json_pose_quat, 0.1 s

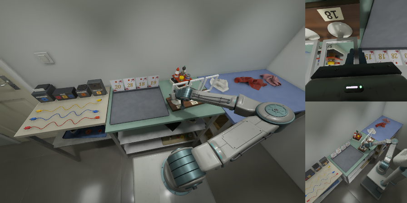R 563 -128 119, 68 7 -73, -13 99 -2, 13. Base. Camera -1 137 715, 66 -12 -74, -17 -98 0
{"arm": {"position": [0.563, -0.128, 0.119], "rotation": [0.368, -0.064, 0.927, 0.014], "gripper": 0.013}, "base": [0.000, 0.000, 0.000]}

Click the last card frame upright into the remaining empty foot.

{"arm": {"position": [0.564, -0.129, 0.119], "rotation": [0.364, -0.061, 0.929, 0.020], "gripper": 0.000}}
